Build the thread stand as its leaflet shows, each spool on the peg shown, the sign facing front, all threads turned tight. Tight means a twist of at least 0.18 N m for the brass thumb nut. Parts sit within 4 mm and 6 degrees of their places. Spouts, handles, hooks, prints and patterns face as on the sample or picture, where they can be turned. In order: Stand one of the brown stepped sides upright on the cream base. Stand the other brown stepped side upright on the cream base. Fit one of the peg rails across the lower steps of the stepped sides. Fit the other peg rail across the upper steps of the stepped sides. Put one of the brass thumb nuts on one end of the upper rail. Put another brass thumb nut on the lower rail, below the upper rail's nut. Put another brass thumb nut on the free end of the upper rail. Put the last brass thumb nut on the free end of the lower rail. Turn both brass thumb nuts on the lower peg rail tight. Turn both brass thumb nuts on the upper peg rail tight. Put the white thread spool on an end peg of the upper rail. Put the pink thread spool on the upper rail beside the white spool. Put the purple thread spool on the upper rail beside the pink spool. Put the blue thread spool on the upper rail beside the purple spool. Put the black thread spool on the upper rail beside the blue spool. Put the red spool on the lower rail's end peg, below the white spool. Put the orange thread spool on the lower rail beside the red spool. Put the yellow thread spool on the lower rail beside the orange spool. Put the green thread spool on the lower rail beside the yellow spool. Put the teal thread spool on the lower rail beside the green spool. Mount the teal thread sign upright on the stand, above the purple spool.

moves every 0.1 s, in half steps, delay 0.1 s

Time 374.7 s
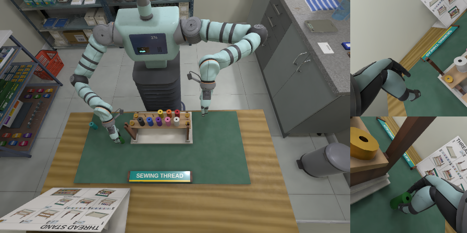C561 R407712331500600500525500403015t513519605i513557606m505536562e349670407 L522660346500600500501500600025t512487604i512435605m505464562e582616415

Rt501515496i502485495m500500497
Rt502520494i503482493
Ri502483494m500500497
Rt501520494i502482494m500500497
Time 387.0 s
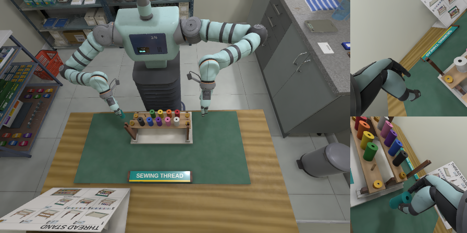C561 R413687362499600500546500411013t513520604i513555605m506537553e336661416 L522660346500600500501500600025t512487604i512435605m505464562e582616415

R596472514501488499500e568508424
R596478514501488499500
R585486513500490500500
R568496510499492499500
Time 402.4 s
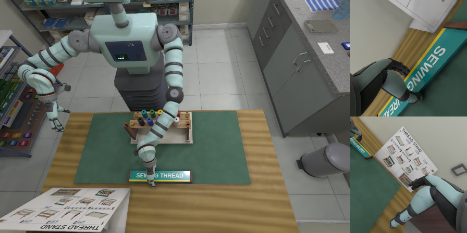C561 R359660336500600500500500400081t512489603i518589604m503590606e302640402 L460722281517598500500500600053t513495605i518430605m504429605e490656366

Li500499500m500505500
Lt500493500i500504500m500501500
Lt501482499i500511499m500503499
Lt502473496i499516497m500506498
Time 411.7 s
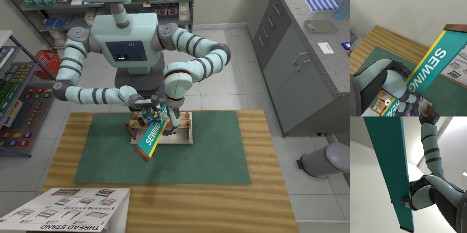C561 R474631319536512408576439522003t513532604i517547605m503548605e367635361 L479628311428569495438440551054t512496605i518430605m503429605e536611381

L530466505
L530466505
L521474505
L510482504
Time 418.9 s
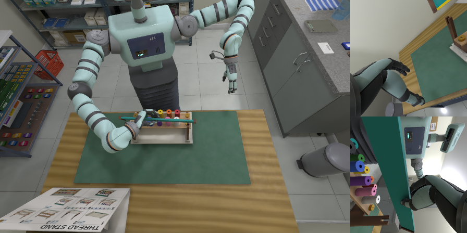C561 R468654331569569522506464593003t513532604i517547605m503548605e390629353 L556660382500600500474500597068t512501605i518421605m503421605e579607472

R486516500500490506500
R490514501500496503500
R494508503500498503500
R497500503
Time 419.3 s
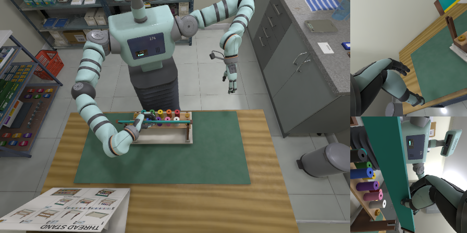C561 R466658331564572527502463593003t513532604i517547605m503548605e394629353 L556660382500600500474500597068t512501605i518421605m503421605e579607472

hold
hold
hold
hold
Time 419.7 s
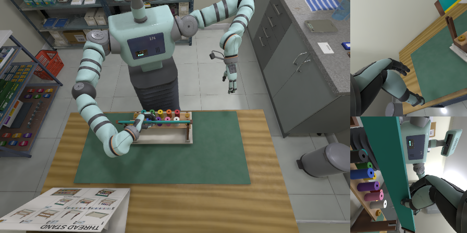C561 R466658331564572527502464593003t513532604i517547605m503548605e395629353 L556660382500600500474500597068t512501605i518421605m503421605e579607472

hold
R498498504 L498496504
hold
hold
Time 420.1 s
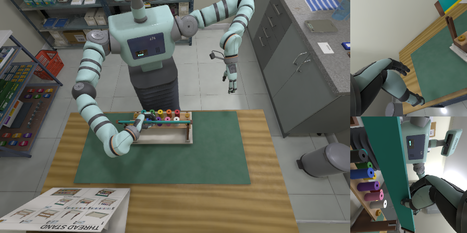C561 R466658331564572527502464593003t513532604i517547605m503548605e395629353 L556660382500600500474500597068t512501605i518421605m503421605e579607473

hold
R496500504 L499498501
R496504504
R496506504
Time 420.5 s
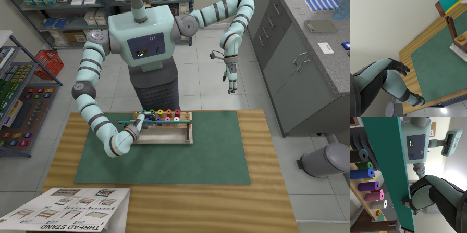C561 R466659331564572527502464593003t513532604i517547605m503548605e395629353 L556660382500600500474500597068t512501605i518421605m503421605e579607473

R496508504500498500500
R496508504
R498506504
R498504504
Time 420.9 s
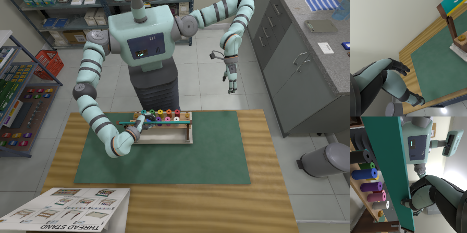C561 R466661331564572528501464593003t513532604i517547605m503548605e395630353 L556660382500600500474500597068t512501605i518421605m503421605e579607473

R497504503
R497504500
R497502500
R497500497
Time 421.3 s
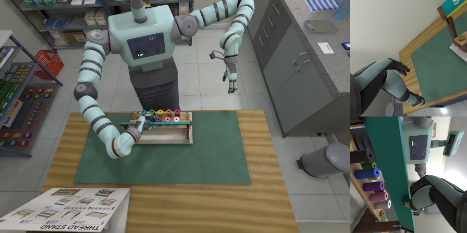C561 R466663331564572528501463593003t513532604i517547605m503548605e396631353 L556660382500600500474500597068t512501605i518421605m503421605e579607473

R497498500496500501500
R497498503492500500500
R496498507486500500500
R497500511480500500500
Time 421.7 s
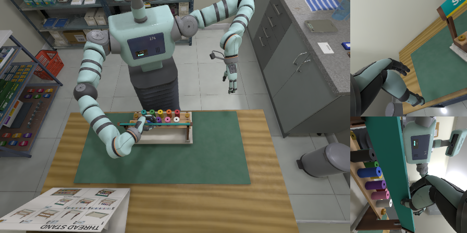C561 R466663331564573524501468595003t513532604i517547605m503547604e396631353 L556660382500600500474500597068t512501605i518421605m503421605e579607473

R495500513477500499500 L497496503
R495500513477500499500
R498502513477502499500
R498504513479502501500
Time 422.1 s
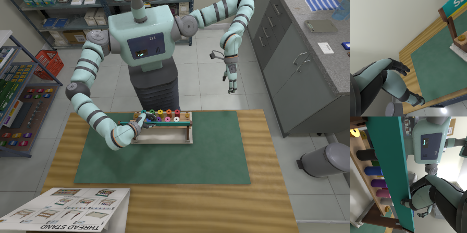C561 R466664333564576511501484599003t513532604i517547605m503548604e388629353 L556660382500600500474500597068t512501605i518421605m503421605e579607473

R497504511482500501500
R497504511486498500500
R497506508492500500500
R497508506
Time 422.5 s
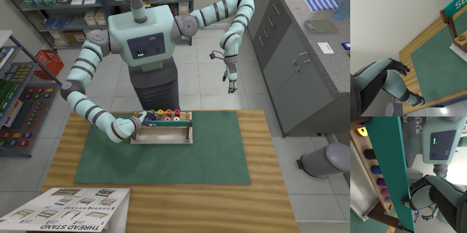C561 R466666334563577501501497600003t513532604i517547605m503548604e383628354 L556660382500600500474500597068t512501605i518421605m503421605e579607473

R497508503
R499506501
R497506503
R497506503
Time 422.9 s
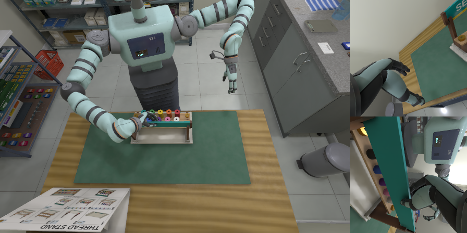C561 R466668334563578501502498600003t513532604i517547605m503548604e383629354 L556660382500600500474500597068t512501605i518421605m503421605e579607473

R497504503
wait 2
R499498501t502512496i500492497m501497499
Rt501504499i500497499m500499500
R497496503t500499500i500501500m500501500
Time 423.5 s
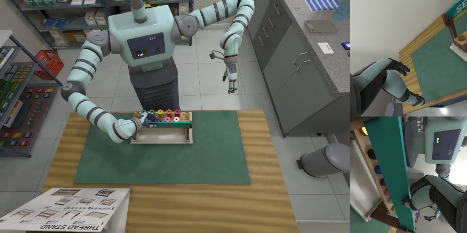C561 R466669334563578501502498600003t513532604i518547605m503548605e383630354 L556660382500600500474500597068t512501605i518421605m503421605e579607473

Rt500499500
Rt500498500i500502500m500502500
Rt500498500i500502500m500503500
Rt500495500i500505500m500505500
Rt500490500i500511500m500510500
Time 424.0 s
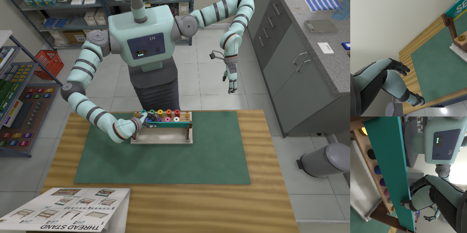C561 R466669334563578501502497600009t513528605i518550605m503551605e382630354 L556660382500600500474500597068t512501605i518421605m503421605e579607473

Rt500488500i500512500m500511500
R496494501
R487486501
R476474501
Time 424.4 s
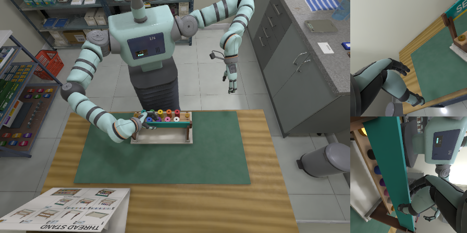C561 R465668334563578501502497600032t512517605i518561605m503562605e382629354 L556660382500600500474500597068t512501605i518421605m503421605e579607473

R463458502
R452446510
R440442524
R433444539
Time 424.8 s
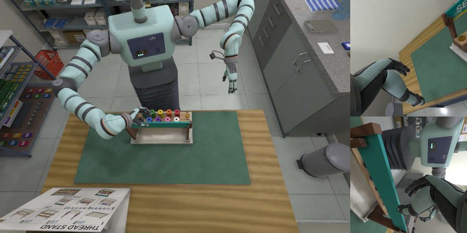C561 R457659336563577500502498600034t512516605i518562605m503562605e375625355 L556660382500600500474500597068t512501605i518421605m503421605e579607473

R434456558
R438470571
R446478568
R455482560
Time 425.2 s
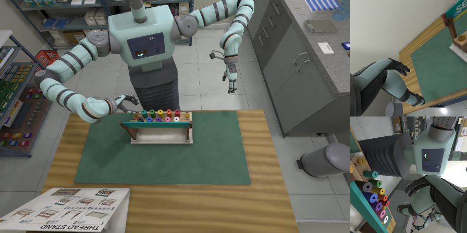C561 R443651348563577500502498600034t512516605i518562605m503562605e358620362 L556660382500600500474500597068t512501605i518421605m503421605e579607473

R468488545
R478490529
R488494517
hold
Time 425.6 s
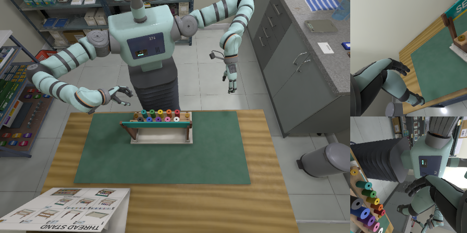C561 R436649357563577500502498600034t512516605i518562605m503562605e349618368 L556660382500600500474500597068t512501605i518421605m503421605e579607472

hold
hold
hold
hold
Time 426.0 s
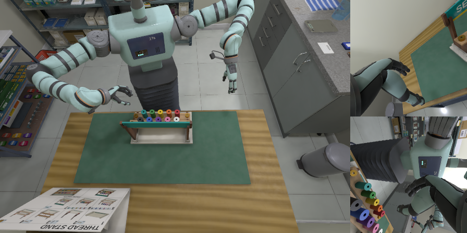C561 R436649357563578501502498600034t512516605i518562605m503562605e348618369 L556660382500600500474500597068t512501605i518421605m503421605e579607472

hold
hold
hold
hold
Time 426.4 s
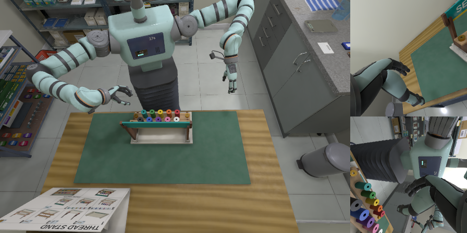C561 R436649357563578501502498600034t512516605i518562605m503562605e349618369 L556660382500600500474500597068t512501605i518421605m503421605e579607473

hold
hold
hold
hold
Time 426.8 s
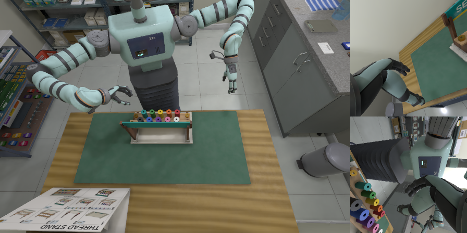C561 R436649357563578501502497600034t512516605i518562605m503562605e349618369 L556660382500600500474500597068t512501605i518421605m503421605e579607473

done
